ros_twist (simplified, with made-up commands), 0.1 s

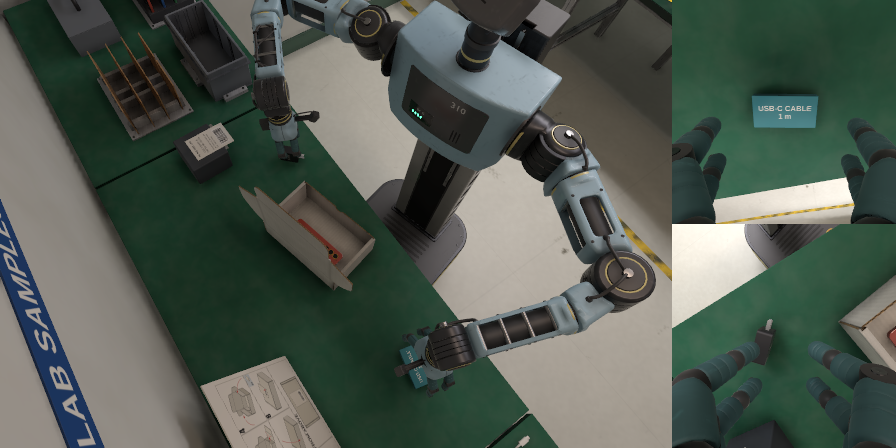R 310 -291 130, -13 3 -99, 67 74 -6, 40, tips 19 -28 131, 19 28 131, -19 29 131, -19 -28 131. L 504 313 104, 0 0 -100, -45 -89 0, 108, tips 19 63 131, 19 -62 131, -19 -62 131, -19 62 131. Base. Camera 734 222 1102, -31 -25 -91, -67 74 2

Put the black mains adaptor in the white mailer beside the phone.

right_twist: {linear: {x: -0.051, y: -0.093, z: -0.074}, angular: {x: -0.24, y: -0.62, z: -0.72}}
right_gripper: {position: 0.041}
right_thumb: {thumb_x: 0.000, thumb_y: 0.000, thumb_z: 0.000}
right_index: {index_x: 0.000, index_y: 0.000, index_z: 0.000}
right_middle: {middle_x: 0.000, middle_y: 0.000, middle_z: 0.000}
right_ring: {ring_x: 0.000, ring_y: 0.000, ring_z: 0.000}
left_twist: {linear: {x: 0.000, y: -0.004, z: 0.001}, angular: {x: 0.00, y: 0.00, z: 0.00}}
left_gripper: {position: 0.108}
left_thumb: {thumb_x: 0.000, thumb_y: 0.000, thumb_z: 0.000}
left_index: {index_x: 0.000, index_y: 0.000, index_z: 0.000}
left_middle: {middle_x: 0.000, middle_y: 0.000, middle_z: 0.000}
left_ring: {ring_x: 0.000, ring_y: 0.000, ring_z: 0.000}
cmd_vel: {linear: {x: 0.000, y: 0.000}, angular: {z: 0.00}}
